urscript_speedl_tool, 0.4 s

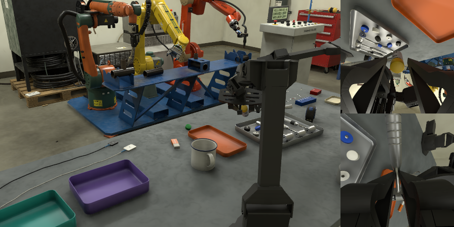R 327 442 1089, -18 67 -72, -30 -73 -61, 7. L 272 433 1069, 31 71 64, -92 7 37, 37. Camera 582, 0 39 92, 100 -1 0

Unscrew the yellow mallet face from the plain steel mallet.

speedl(in_tool([0.000, 0.000, 0.000, 0.00, 0.00, 0.00]), a=5) # right
rq_move(255) # right
speedl(in_tool([-0.006, 0.002, 0.000, -0.03, -0.02, 2.25]), a=5) # left
rq_move(113) # left
